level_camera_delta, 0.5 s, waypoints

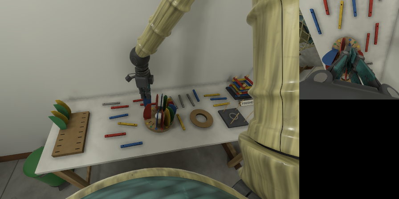R -20 526 527, 9 100 -2, 22 0 98, 2. Base. Camera 730, 0 73 69, 100 0 0

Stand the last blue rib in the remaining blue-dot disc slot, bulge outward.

R500504500500499500498 B500500500
